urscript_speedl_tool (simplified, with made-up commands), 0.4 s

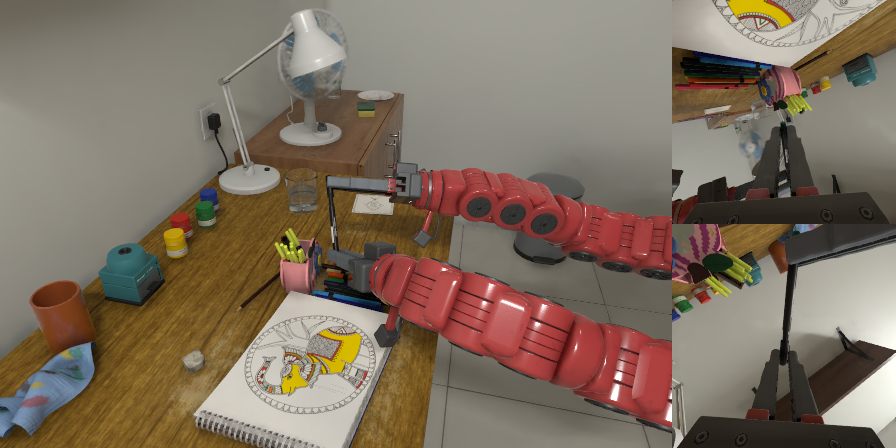R -8 342 720, -100 -10 0, 5 -58 -82, 12. L -1 435 646, -48 30 82, -88 -20 -44, 9. Camera 578, -1 50 86, 100 2 0

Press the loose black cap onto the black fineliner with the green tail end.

right: speedl(in_tool([0.041, 0.000, -0.008, -0.01, 0.01, 0.00]), a=5)
right: rq_move(255)
left: speedl(in_tool([0.000, 0.000, 0.000, 0.00, 0.00, 0.00]), a=5)
left: rq_move(255)
